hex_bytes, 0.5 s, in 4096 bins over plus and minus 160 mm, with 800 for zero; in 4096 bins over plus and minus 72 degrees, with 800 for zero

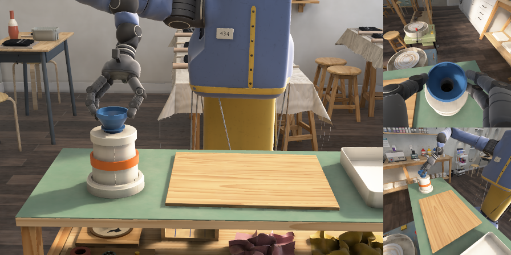R -215 438 1453, -11 69 -71, -98 5 21, 78, tips 0 -53 176, 15 49 178, -15 46 178. Camera 664, 0 32 95, 100 -1 0

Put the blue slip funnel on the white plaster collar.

7AD80C8528047FB80793580075F80B80085980780086380C
